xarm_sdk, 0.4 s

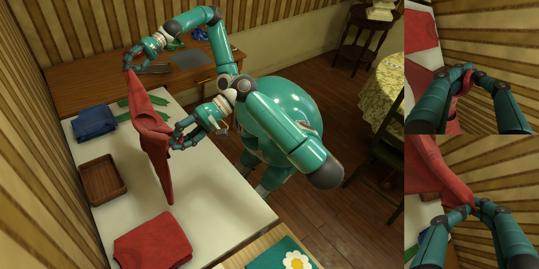R 551 -263 438, 92 21 -34, 37 -12 92, 0, tips 0 -6 145, 12 5 147, -12 5 148. L 576 173 437, 89 -7 -45, 45 -3 89, 0, tips 0 3 145, 12 -4 147, -12 -5 148. Base. Camera 764 636 958, -36 -61 -71, -86 51 -1
right.set_servo_cartesian([551.2, -263.0, 438.0, 110.2, -10.8, 99.2])
right.set_gripper_position(0)
right.move_thumb(0.0, -6.2, 145.3)
right.move_index(11.5, 5.0, 146.9)
right.move_middle(-11.5, 5.1, 147.5)
left.set_servo_cartesian([576.3, 172.5, 437.3, 117.0, 0.2, 85.5])
left.set_gripper_position(0)
left.move_thumb(0.0, 3.1, 145.1)
left.move_index(11.5, -4.1, 147.0)
left.move_middle(-11.5, -5.3, 147.9)
base.move(0.0, 0.0, 0.0)

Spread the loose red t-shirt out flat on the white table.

right.set_servo_cartesian([560.1, -295.6, 432.0, 115.2, -1.2, 91.3])
right.move_thumb(0.0, 24.1, 125.6)
right.move_index(11.5, -18.5, 133.3)
right.move_middle(-11.5, -20.4, 133.0)
left.set_servo_cartesian([559.9, 152.1, 439.0, 115.7, -0.2, 90.0])
left.move_thumb(0.0, -26.2, 125.0)
left.move_index(11.5, 21.5, 131.9)
left.move_middle(-11.5, 21.3, 132.0)
base.move(0.0, -0.1, 0.0)
